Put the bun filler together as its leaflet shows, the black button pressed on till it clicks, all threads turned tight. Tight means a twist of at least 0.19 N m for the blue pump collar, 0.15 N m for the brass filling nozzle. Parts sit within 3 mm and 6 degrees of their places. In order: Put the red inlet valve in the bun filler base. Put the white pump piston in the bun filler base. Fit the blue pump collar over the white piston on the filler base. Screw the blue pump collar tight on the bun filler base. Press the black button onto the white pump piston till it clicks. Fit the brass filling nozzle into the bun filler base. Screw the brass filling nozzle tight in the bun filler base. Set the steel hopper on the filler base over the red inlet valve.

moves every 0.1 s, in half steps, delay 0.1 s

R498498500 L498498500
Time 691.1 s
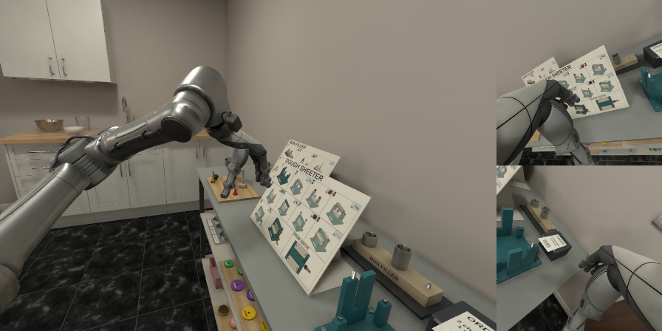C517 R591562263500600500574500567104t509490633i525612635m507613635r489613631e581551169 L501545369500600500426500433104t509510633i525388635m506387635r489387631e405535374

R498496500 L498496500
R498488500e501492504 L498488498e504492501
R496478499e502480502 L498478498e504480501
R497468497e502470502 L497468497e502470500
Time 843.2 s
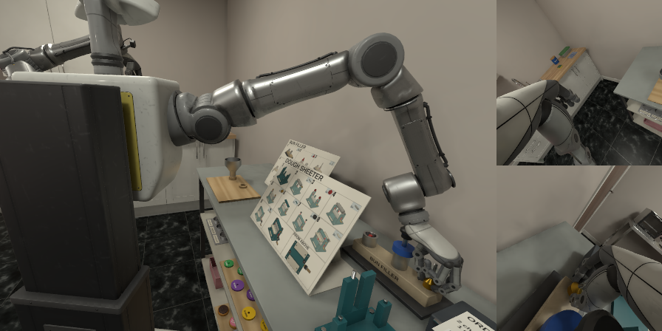C517 R617600360500600500528500404017t516534633i525568635m506566634r489544568e566477381 L365487531500600500492500400104t509510633i525388635m507387635r489387631e291477469

R501496496500612500500t503528489r500500497
R499496496500612500500t502526490i499487496m500488495r500500497
R499496494500612500500t502523492i498489497m500490496r500501497
R499498494500612498500t501520493i498491497m500492496r500501497
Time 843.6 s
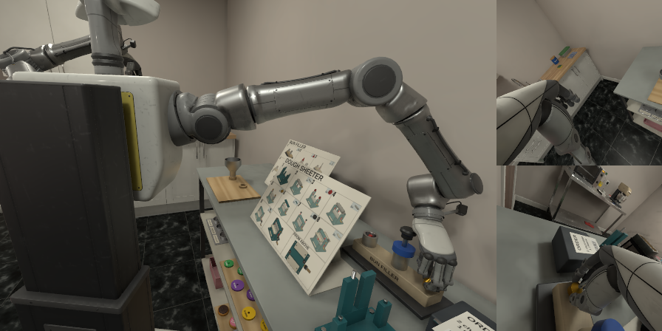C517 R617600360500600499457499410016t516533633i526567635m506565635r489544565e569486384 L365487531500600500492500400104t509510633i525388635m507387635r489387631e291477469

R499498494500610498500t501517495i499493498m500493497r500501497
R499498494502612498500t500514496i499494498m500494498r500501497
R499498494502604498500t500513496m501495498
R499498494500564500500t500513496i499495498r499501499
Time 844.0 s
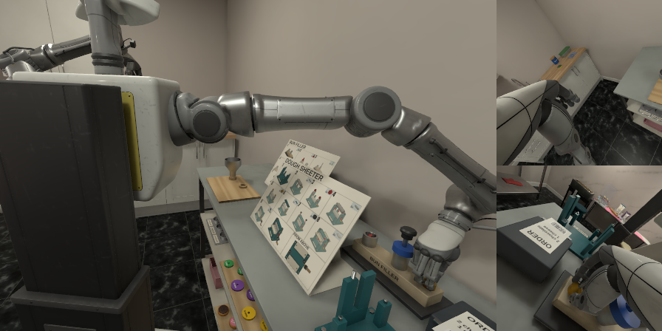C517 R617600360500600499404500471017t516533634i526567635m506566635r489545562e571503382 L365487531500600500492500400104t509510633i525388635m507387635r489387631e291477469

R497496493500524500500t500513497i499494498m500494498
Rt500516496i499492498m499492497
Rt501519494i499491497m499491496r500501500
Rt500515495i499493498m500493497
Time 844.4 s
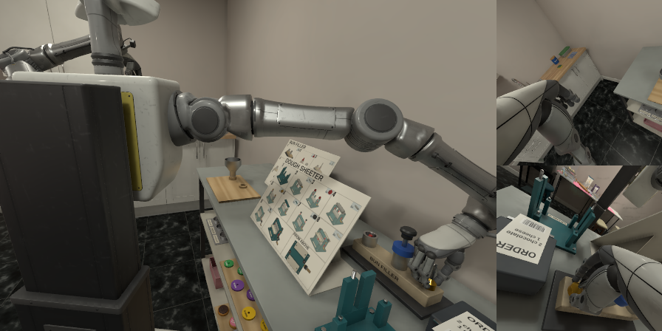C517 R618600360500600500400500499018t516533634i525567635m506566635r488546560e571508378 L365487531500600500492500400104t509510633i525388635m507387635r489387631e291477469

R497498493500498500500t500505498i499498499m500498499r501500500
R497498493500488500500t500499500i500501500m500501500r500499500
R497498495498456500500t500499500i500501500m500501500
R497498495498422498500t500499500i500501500m501501500
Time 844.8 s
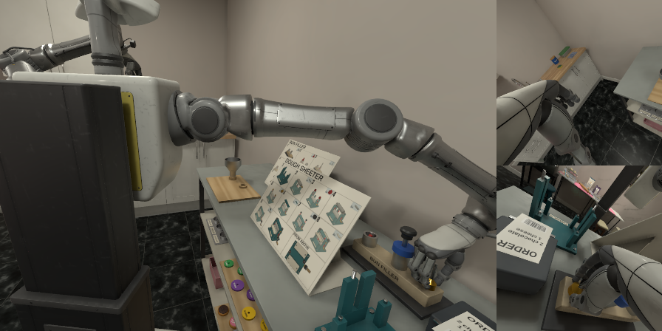C517 R618600360500600500400500496019t516532634i525568635m506567635r489546561e571508379 L365487531500600500492500400104t509510633i525388635m507387635r489387631e291477469

R498496498500406500500i500502500m501501500
R498494500500404500500t500498500i500504500m500503500
R498496500498404500500t500498500i500503500m500503500
R496496499498402500500t500497500
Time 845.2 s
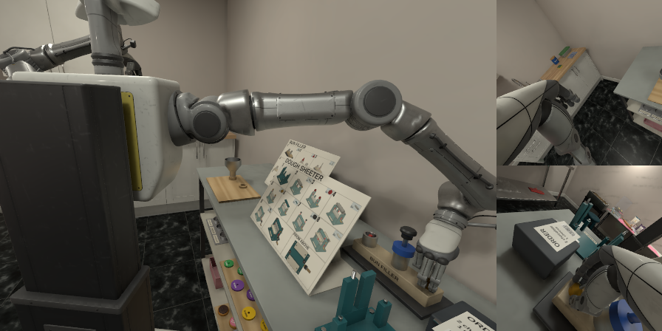C517 R618600359500600500422500438023t515530634i526570635m507569635r489546560e570495383 L365487531500600500492500400104t509510633i525388635m507387635r489387631e291477469

R496496499500402500500t500499500
R498496500500404500500m500502500r500499504
R498498500498404500500i500501500r500499506
R498498500498404500500
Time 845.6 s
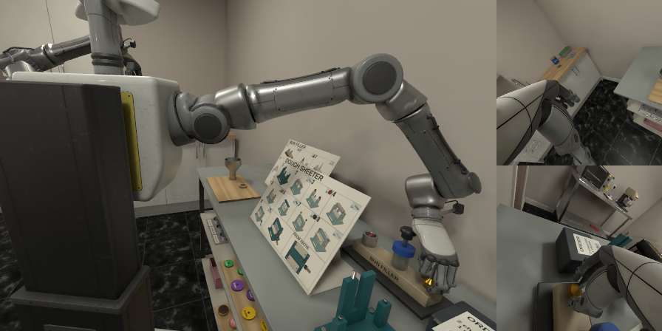C517 R617600359500600500482500402028t515528634i526572635m507572635r489545561e567482383 L365487531500600500492500400104t509510633i525388635m507387635r489387631e291477469

R498496500500404500500r500499506e483460484
R496496499502410500500r501499505
R494498499502444500500
hold
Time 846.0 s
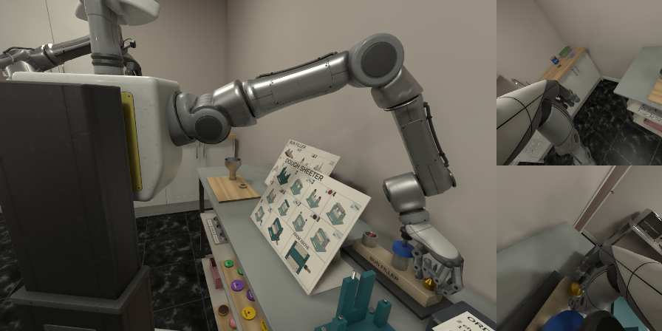C517 R617600360500600500551501414029t515528634i526573635m507573635r489544569e564473380 L365487531500600500492500400104t509510633i525388635m507387635r489387631e291477469

Rr500500501
hold
hold
R498498500500500498500
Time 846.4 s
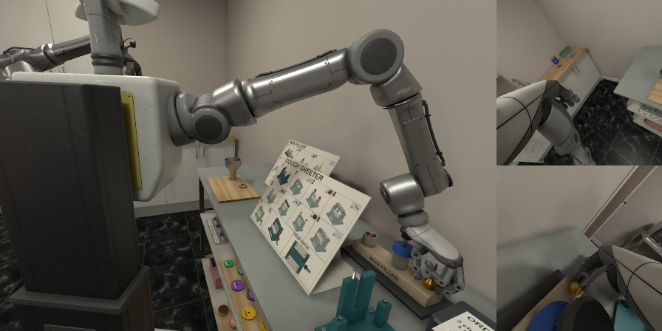C517 R617600360499600500558501418029t515528634i526573635m507573635r489544571e564473380 L365487531500600500492500400104t509510633i525388635m507387635r489387631e291477469

Rt500502500i500498500m500496500
R498498498500504500500t501504500i500496500m500495500
R498498498500508500500m500495500
R498498498500508500500t500503501i500496501m500497500
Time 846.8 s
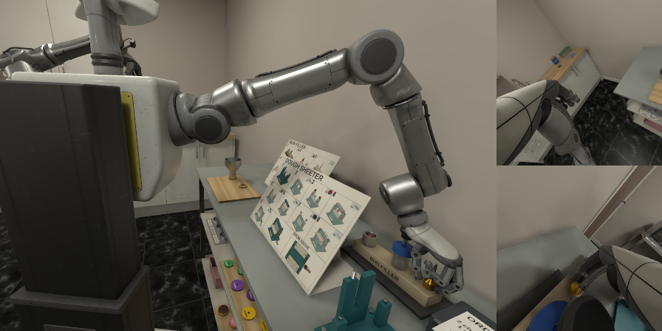C517 R617600360500600500557500418025t515530634i526571635m507570635r489544571e564473380 L365487531500600500492500400104t509510633i525388635m507387635r489387631e291477469

R498498498500508500500t500503501
R498498500500510500500t500505499i500498500m500496499
R498498498500534500500t502519493i498492496m500490495r500500497
R498498498500574500500t502525490i498488495m499487494
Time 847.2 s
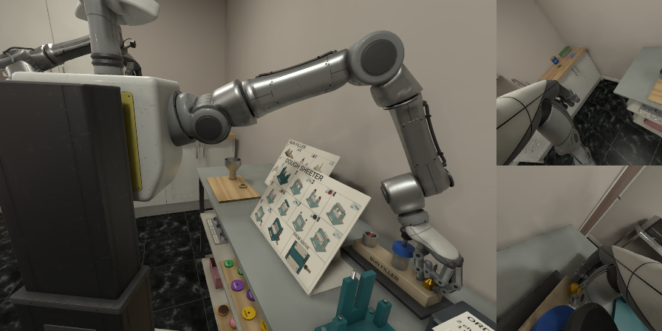C517 R617600360500600500551500414020t515532635i526569636m507568636r489544571e564473380 L365487531500600500492500400104t509510633i525388635m507387635r489387631e291477469

R498498498500602500500t501518494i499492497m499491496r500500497
R501496496500612500500t502520493i499490497m499490496r500500497
R499496496500612500500t502522493i498489497m500489496r500500497
R499496496500610500500t502522493r500500497
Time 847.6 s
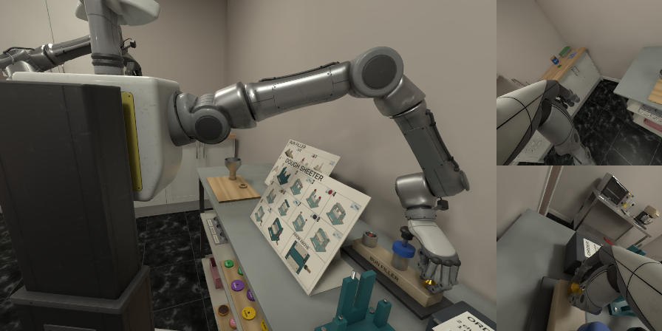C517 R617600360500600500487500401017t516533634i526567635m506566634r489544568e567481383 L365487531500600500492500400104t509510633i525388635m507387635r489387631e291477469

R499496494500612500500t502521493i498491497m500490496r500500497
R499498494500612500500t501519494i499492498m500492497r500501497
R499498494500610498500t501516495i499493498m500493498r500501497
R499498494500612498500t501515496i499494498m500494498e505580477
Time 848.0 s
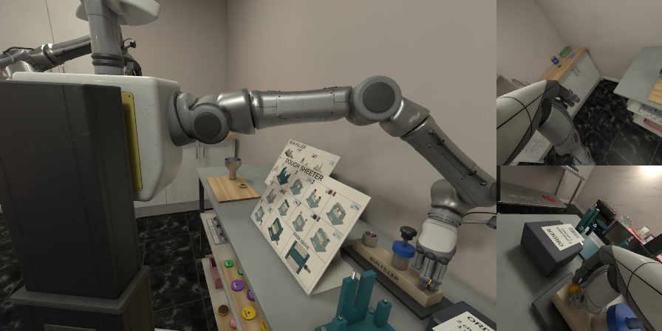C517 R617600360500600500418499443017t516533634i525567635m507566635r489544564e571497384 L365487531500600500492500400104t509510633i525388635m507387635r489387631e291477469

R499498494500586500500t500513496i499495498r500501498
R499498494500542500500t500511497i499496499m500495498
Rt500510497r499501499
Rt500511497r499501499
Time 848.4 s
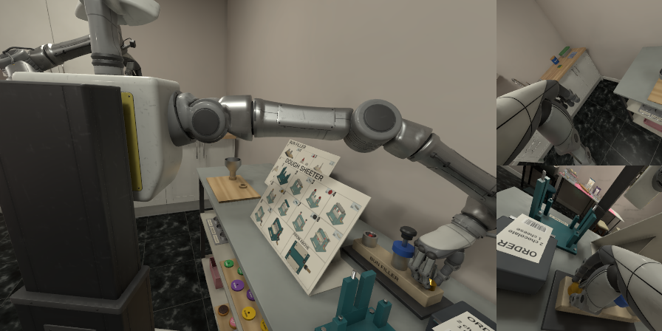C517 R618600360499600500400499499018t516533634i526568635m507567635r489545561e571509380 L365487531500600500492500400104t509510633i525388635m507387635r489387631e291477469

Rt500511497
R497498493500498498500t500506499i500497499m500497499
R497498493500496498500t500501500i500500499m500499500r501499501
R497498493498474500500t500499500i500501500m500501500
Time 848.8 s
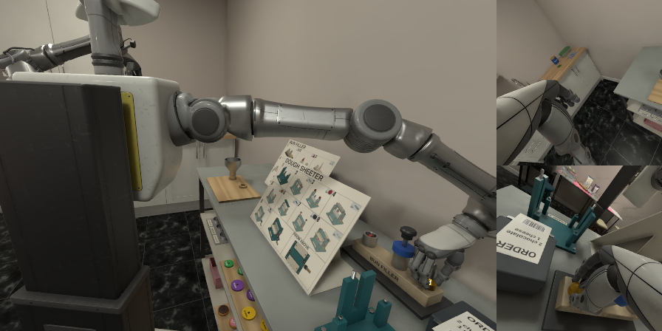C517 R618600360500600500400500499018t516533634i526568635m507567635r488546560e571508379 L365487531500600500492500400104t509510633i525388635m507387635r489387631e291477469

R497498495498436500500
R498498498498412500500t500499500i500502501m500501500
R498496500500404500500i500502500m500501499
R498494498500404500500t500497500i500504500m500504500
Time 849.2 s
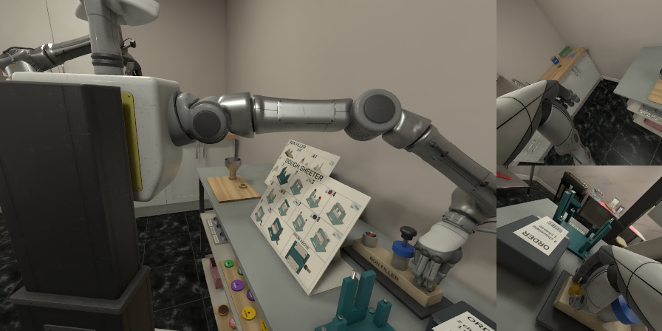C517 R618600359500600500408500461022t515530634i526569635m507569636r489545561e571501383 L365487531500600500492500400104t509510633i525388635m507387635r489387631e291477469

R497494497498402500500m500504500
R496496499498402500500t500497499m500502500
R498498500500402500500t500499500
R498498500500404500500t500501500m500501500r500499504
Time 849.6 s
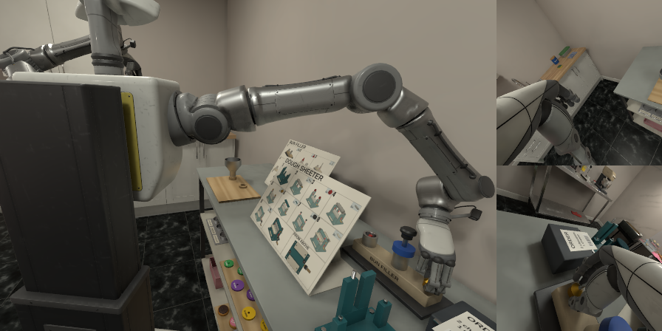C517 R617600359500600500457500410029t515528634i526573635m507572636r489545561e569486384 L365487531500600500492500400104t509510633i525388635m507387635r489387631e291477469

R498496500498404500500t500501500r500499506
R496496499498404500500r500498507
R496498499500404500500r500499506
R496498499502426500500
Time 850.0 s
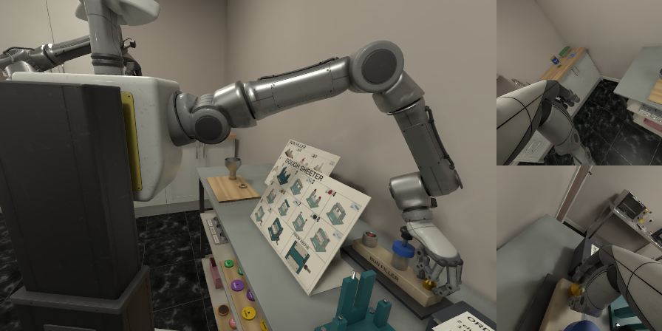C517 R617600359500600500527500404029t515528634i526573635m507573636r490544567e565476381 L365487531500600500492500400104t509510633i525388635m507387635r489387631e291477469

R496498499502464500500r500500503
hold
hold
hold
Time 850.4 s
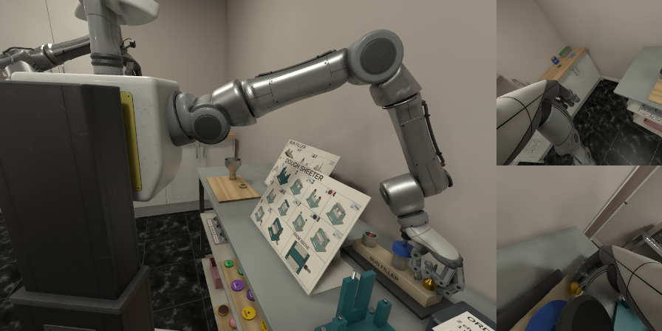C517 R617600360499600500559501419029t515528634i526573635m507573636r490543571e564473380 L365487531500600500492500400104t509510633i525388635m507387635r489387631e291477469

hold
R498496500500504498500t500501500i500498500m500498500
R498496498500506498500t501504501i500495500m500494500
R498498498500508500500i500495500
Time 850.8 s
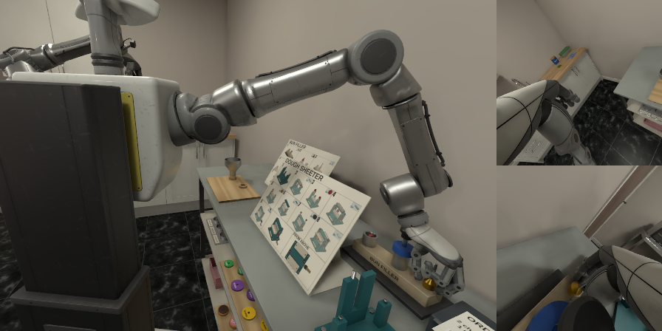C517 R617600360500600500557500418028t515528634i526573635m507573636r490543571e564473380 L365487531500600500492500400104t509510633i525388635m507387635r489387631e291477469

R498500500500508500500t501504500i500496500
R498498500500510500500t500503499m500498499
R498498498500518500500t501509497i499495498m500496498r500500498
R498498498500554500500t501515495i498492497m499493496r500500497
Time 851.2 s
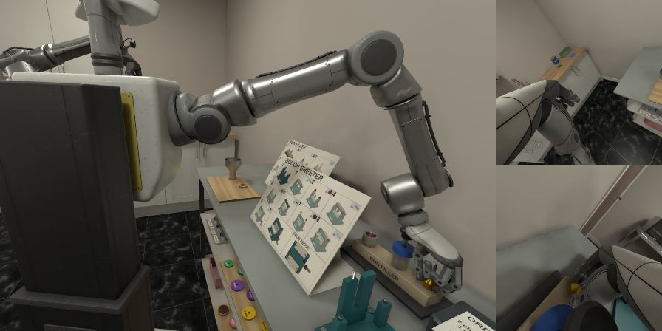C517 R617600360500600500552500415020t515532634i526569636m507568636r490543571e564473380 L365487531500600500492500400104t509510633i525388635m507387635r489387631e291477469

R498498498500590500500t501516495m499493497r500500497
R500498498500608500500t501519494i498491497m499492497r500500497
R501496496500612500500t502523492i499489496m500490496r500500497
R499496496500612500500t502524492i499488496r500500497
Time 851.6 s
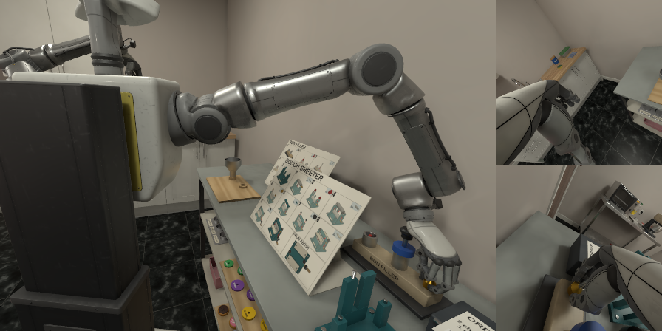C517 R617600360500600500497500400018t516533634i525568635m506566634r490543568e567480382 L365487531500600500492500400104t509510633i525388635m507387635r489387631e291477469

R499496496500610500500t502523492i499489497r500500497
R499496494500610500500t501522492i498490497r500501497e515578507
R499498494500610498500t501521493i498491497m499492497r500501497
R499498494500610498500t501519494i498493498m499493498r500501497
